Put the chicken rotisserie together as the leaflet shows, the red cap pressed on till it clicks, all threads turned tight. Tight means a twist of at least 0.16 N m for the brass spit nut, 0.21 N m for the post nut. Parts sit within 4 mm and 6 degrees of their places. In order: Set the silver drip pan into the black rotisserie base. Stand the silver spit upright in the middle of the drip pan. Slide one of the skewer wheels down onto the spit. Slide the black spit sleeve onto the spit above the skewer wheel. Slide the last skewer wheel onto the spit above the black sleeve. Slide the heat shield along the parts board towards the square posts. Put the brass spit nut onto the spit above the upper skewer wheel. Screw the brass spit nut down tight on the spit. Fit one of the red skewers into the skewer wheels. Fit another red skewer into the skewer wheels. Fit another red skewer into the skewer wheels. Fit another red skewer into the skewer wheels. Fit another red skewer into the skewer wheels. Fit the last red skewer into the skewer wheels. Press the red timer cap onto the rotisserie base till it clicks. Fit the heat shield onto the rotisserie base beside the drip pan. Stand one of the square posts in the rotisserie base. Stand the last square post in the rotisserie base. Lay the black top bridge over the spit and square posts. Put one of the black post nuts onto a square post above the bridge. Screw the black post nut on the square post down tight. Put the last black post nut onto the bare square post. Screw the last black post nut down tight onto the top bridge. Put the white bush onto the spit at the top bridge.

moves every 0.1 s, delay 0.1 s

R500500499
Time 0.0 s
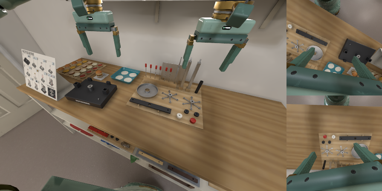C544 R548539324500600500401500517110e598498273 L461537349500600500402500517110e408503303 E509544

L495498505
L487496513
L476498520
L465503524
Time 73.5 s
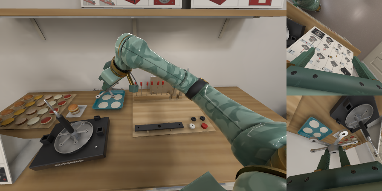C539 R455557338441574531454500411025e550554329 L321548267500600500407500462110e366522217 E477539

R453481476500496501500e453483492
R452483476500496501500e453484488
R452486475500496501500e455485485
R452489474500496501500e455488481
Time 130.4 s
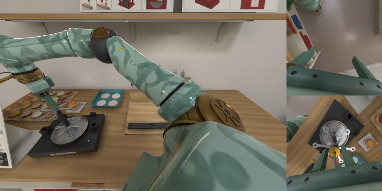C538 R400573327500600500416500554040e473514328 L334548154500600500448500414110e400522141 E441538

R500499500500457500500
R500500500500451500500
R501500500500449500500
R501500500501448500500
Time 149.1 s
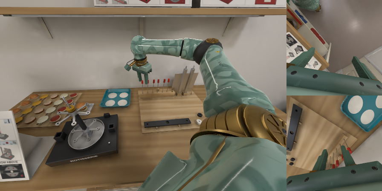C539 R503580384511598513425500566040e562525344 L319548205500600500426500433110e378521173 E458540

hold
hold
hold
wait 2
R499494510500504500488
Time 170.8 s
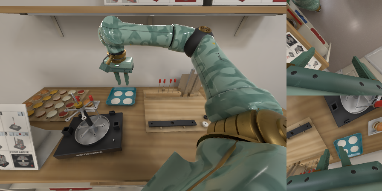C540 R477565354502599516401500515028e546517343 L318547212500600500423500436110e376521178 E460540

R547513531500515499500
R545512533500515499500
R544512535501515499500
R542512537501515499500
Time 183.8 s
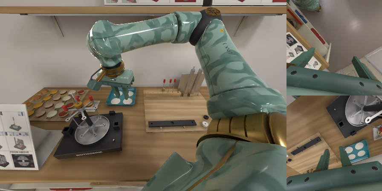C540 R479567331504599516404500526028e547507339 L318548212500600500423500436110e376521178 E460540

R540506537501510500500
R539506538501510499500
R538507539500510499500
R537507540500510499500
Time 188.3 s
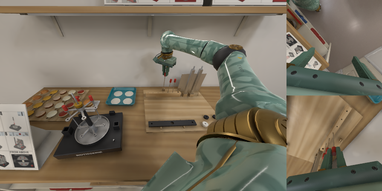C540 R538577403512599513427500568012e576530339 L318547212500600500423500436110e376521178 E460540

R498487469
R493490457500497500500
R486489450499492500500
R478488450497487500500
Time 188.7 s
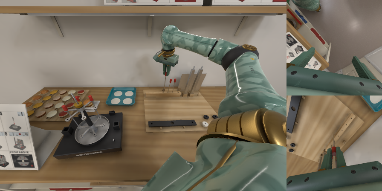C540 R535571389511598514425499566012e583529335 L318547212500600500423500436110e376521178 E460540

R473488452496484500500e502491497
R469488455497482500500
R467487457498481500500
R466486458497481501500
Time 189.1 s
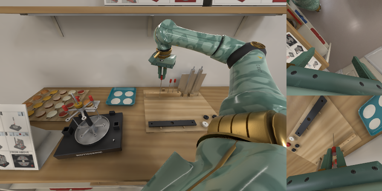C540 R523566369508599514411501546012e585526333 L318548212500600500423500436110e376521178 E460540

R464485460497481501500
R462484461498481501500
R461484462499481501500
R460483464499481501500
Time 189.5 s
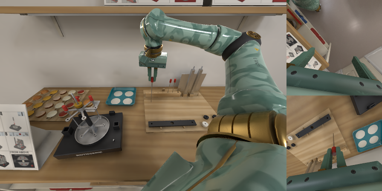C540 R508560352504599513402501520012e578520336 L318548212500600500423500436110e376521178 E460540

R460482465498480500500
R459481466499480500500
R458481467499481501500
R458480469499481501500
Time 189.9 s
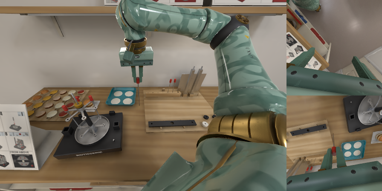C540 R491552338501599513400502491012e564510338 L318548212500600500423500436110e376521178 E460540

R458478470499481501500
R457477472500481502500
R456477474501481502500
R455477478501481501500
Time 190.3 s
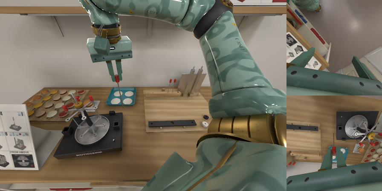C540 R472543326496599512407501464012e546502336 L318548212500600500423500436110e376521178 E460540

R455479484501482501500e455494490
R456485494501485501500e458501492
R460492503500490501500e463505493
R470498508500495501500
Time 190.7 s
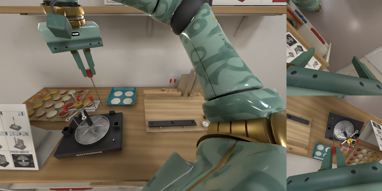C539 R453535321493599512418501442012e528498332 L318548212500600500423500436110e376521178 E460540

R480502509
R490502506
hold
hold
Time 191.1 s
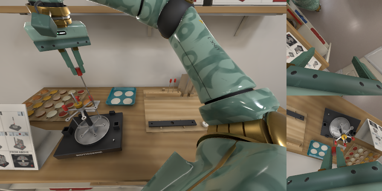C540 R446535324492599512420500440012e519500330 L318547212500600500423500436110e376521178 E460540

hold
hold
R501505499
R501510499499499500500
R501511500
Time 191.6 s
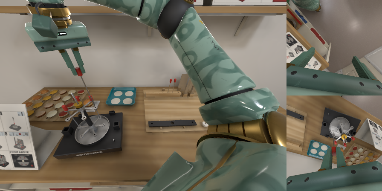C540 R446536324492599512420500440012e519501331 L318547212500600500423500436110e376521178 E460540

R501509500
hold
R500501499
hold
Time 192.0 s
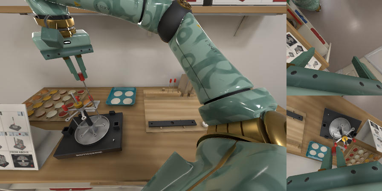C540 R446540324491599511420500440012e520503332 L318547212500600500423500436110e376521178 E460540

hold
R501509500
R501521500
R501531500
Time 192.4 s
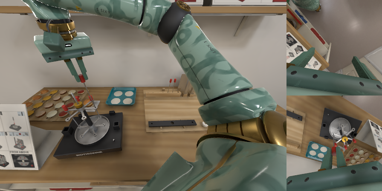C539 R446543324492599511420500440012e520504333 L318547212500600500423500436110e376521178 E460540

R501536500
R501539500e499525511
R500538500e499528511
R500534500e499523508
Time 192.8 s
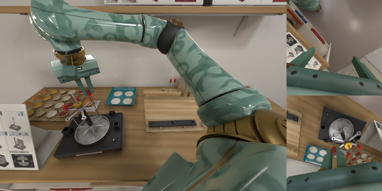C540 R446559324492599511420500440012e520513337 L318547212500600500423500436110e376521178 E460540

R501530500e500518506
R501523499e500513504
R500516499e500511503
R501513500
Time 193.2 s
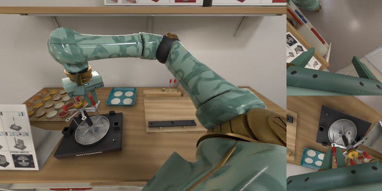C540 R446571324491599511420500440012e519521340 L318548212500600500423500436110e376521178 E460540

R500510500
R500505500
R501502500
R501500500
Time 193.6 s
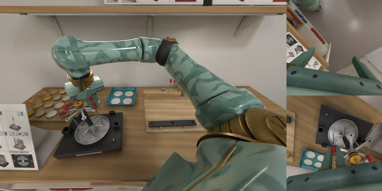C540 R446574324491599511420499440012e519524341 L318547212500600500423500436110e376521178 E460540

hold
R500499500500501500516
hold
R501499499500500500500
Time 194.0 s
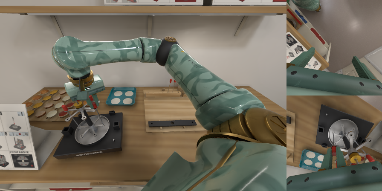C540 R446574324491599511420499440026e519524341 L318547212500600500423500436110e376521178 E460540

hold
R501498500
R501489499
R503480498
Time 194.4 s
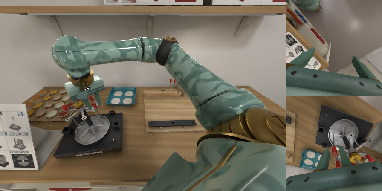C540 R446573324492599510420500440028e519524341 L318547212500600500423500436110e376521178 E460540

R509477498
R517481501
R531487506
R542491510500501500500
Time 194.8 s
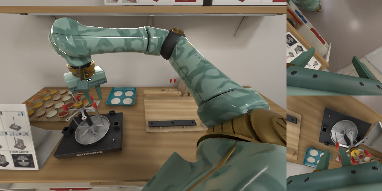C539 R451565324491599511420499440028e523518340 L318547212500600500423500436110e376521178 E460540

R548494513500506500500
R550496516500511500500
R549498519500515499500e547502502
R547500521500517499500
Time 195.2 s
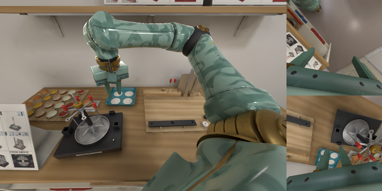C540 R471563330492599512414499449028e543516343 L318547212500600500423500436110e376521178 E460540

R545502523500518499500
R544503525501518499500
R543503527501519500500
R543505529501519500500
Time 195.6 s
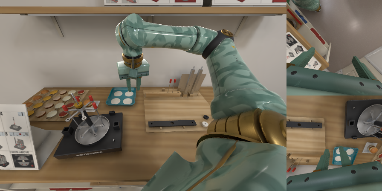C540 R490564340495599514404499473028e562519341 L318548212500600500423500436110e376521178 E460540

R541506530500518499500
R540507531500518499500
R538507532501518499500
R537508533501518499500
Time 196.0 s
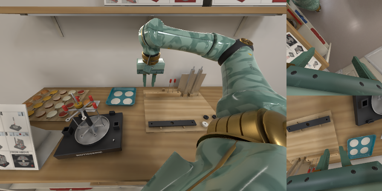C540 R507566353499599515400499500028e577525337 L318548212500600500423500436110e376521178 E460540

R536509535501518499500
R535510536501518499500
R534510537501518499500
R533509537501518500500
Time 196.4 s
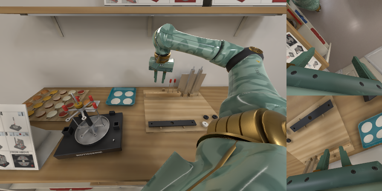C540 R522570368504599515404500526028e586530333 L318548212500600500423500436110e376521178 E460540

R531510537501518500500
R530510538501518499500
R529510540501518499500
R528511540501517499500
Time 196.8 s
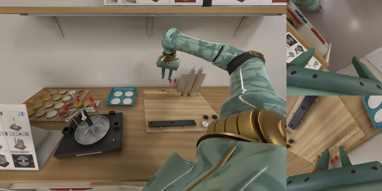C540 R536575384508599514414500551028e588533332 L318548212500600500423500436110e376521178 E460540

R525510537501515499500
R522509534502512500500
R516507527502507500500
R510504519501503500500
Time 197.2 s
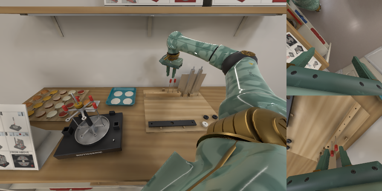C540 R546579399511599513426500568028e585533335 L318548212500600500423500436110e376521178 E460540

R504501510
hold
hold
hold
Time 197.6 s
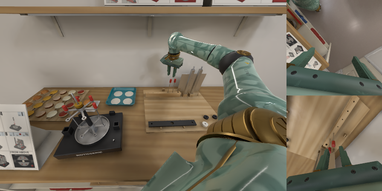C540 R548580402511599513427500568028e583534336 L318548212500600500423500436110e376521178 E460540

R501509500
R502517500
R503521501
R504521501
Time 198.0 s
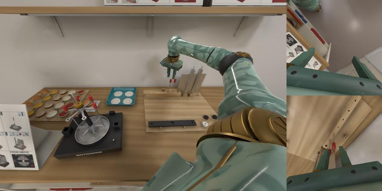C540 R548585403512598513427500568028e583535336 L318548212500600500423500436110e376521178 E460540

R503518502
R502514501
R501508501
hold
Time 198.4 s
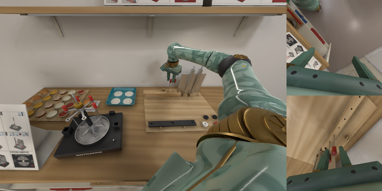C540 R550592403512599513427500568028e584537336 L318548212500600500423500436110e376521178 E460540

hold
R500499499500500499471
hold
R500499500500500500500
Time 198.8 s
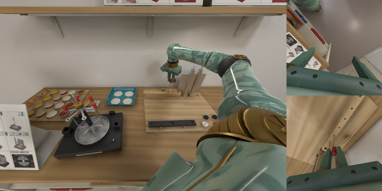C540 R549592403512598513427500568013e583537336 L318548212500600500423500436110e376521178 E460540

hold
hold
hold
R501490499
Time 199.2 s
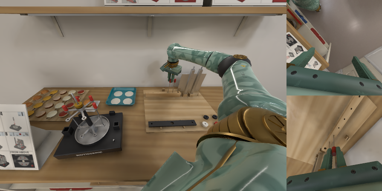C540 R549592404511598513427499568012e583537336 L318548212500600500423500436110e376521178 E460540

R501480498
R501474498
R502472498
R501471499
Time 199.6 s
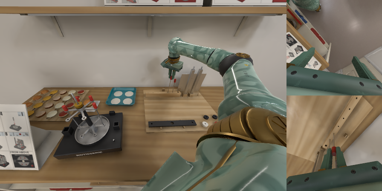C540 R550584403511598513427499568013e584536336 L318548212500600500423500436110e376521178 E460540

R501473496
R498480484
R495487469
R490490457500496500500
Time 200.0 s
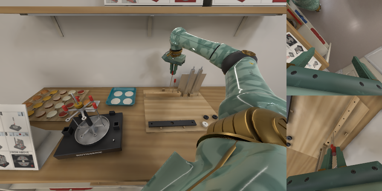C540 R549574398512598513427500568012e585533335 L318548212500600500423500436110e376521178 E460540

R483490450499492500500
R476489449499488500500
R471489451499485500500
R467490454498484500500
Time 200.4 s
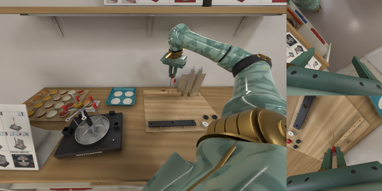C540 R541569378510598516418499558012e592535330 L318548212500600500423500436110e376521178 E460540

R464490456498483500500e493489503
R461489458499483501500
R459488459499483501500
R458488460499483500500
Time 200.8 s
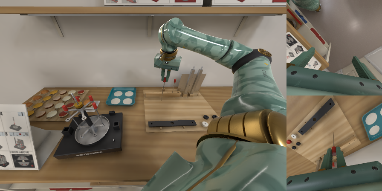C540 R525565360506598517407500536012e590531331 L318548212500600500423500436110e376521178 E460540

R456488462499483500500
R455487464499483501500
R454485466499482501500
R454484467499482500500
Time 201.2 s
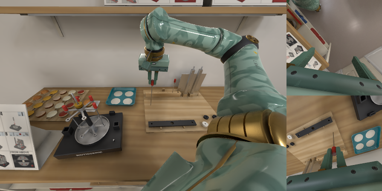C540 R507559345502598518401500512012e579522336 L318548212500600500423500436110e376521178 E460540

R453484468499483500500
R452483469499483501500
R452482471499483501500
R452481472499483501500
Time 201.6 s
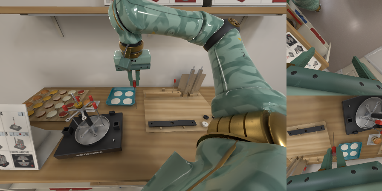C540 R487552332498598518401501487012e560512339 L318548212500600500423500436110e376521178 E460540

R451481473500482501500
R450480475500482501500e449489493
R449480476499483501500e449491490
R449481477499483501500e450494488
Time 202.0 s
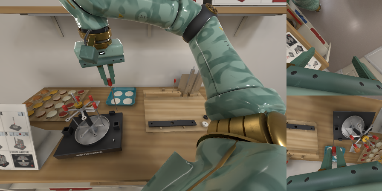C539 R466544322494598516408501462012e539504338 L318548212500600500423500436110e376521178 E460540

R449482478500483501500e451496485
R448484479500486501500e449497480
R447487481500490501500e451499477
R449492484500494501500
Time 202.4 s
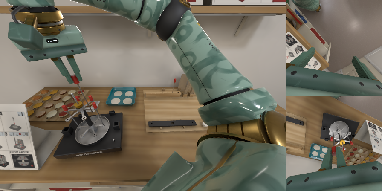C540 R444536313491599514418501443012e518502331 L318547212500600500423500436110e376521178 E460540

R455497486
R466500490
R477502493
R488502496
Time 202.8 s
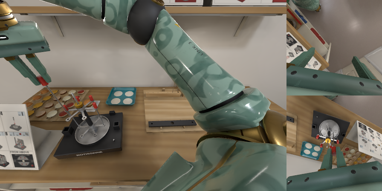C539 R427535309490599514420501440012e501502321 L318548212500600500423500436110e376521178 E460540

hold
hold
hold
R499505501
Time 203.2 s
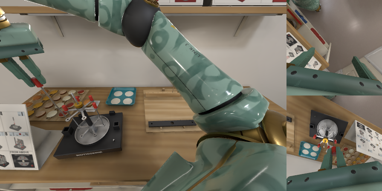C540 R425535308490598514420500440012e498503319 L318548212500600500423500436110e376521178 E460540

R498510502500500499500
R499511502
R500509500
R501505499
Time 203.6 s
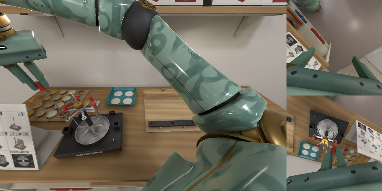C540 R425539309491599514420501440012e497505320 L318548212500600500423500436110e376521178 E460540

hold
hold
hold
R500510500
R501521500
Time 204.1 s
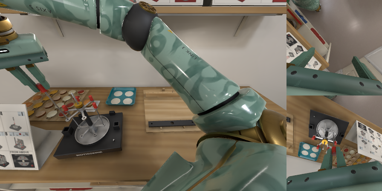C540 R425540308491599514420501440012e497505320 L318548212500600500423500436110e376521178 E460540

R501530500e499522512
R501536500e500524513
R500539500e500526512
R501538500
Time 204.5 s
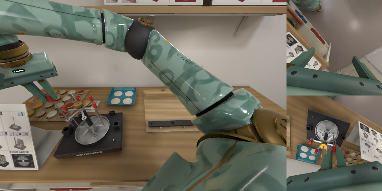C540 R425552308490599514420501440012e497513325 L318548212500600500423500436110e376521178 E460540

R501535499
R501529499
R501522500
R501516500
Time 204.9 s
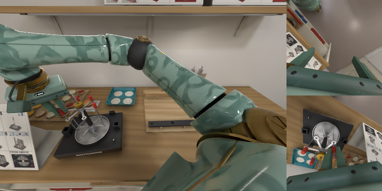C540 R425567308490599514420501440012e497522328 L318547212500600500423500436110e376521178 E460540

R501513499
R501511499
R501506499
hold
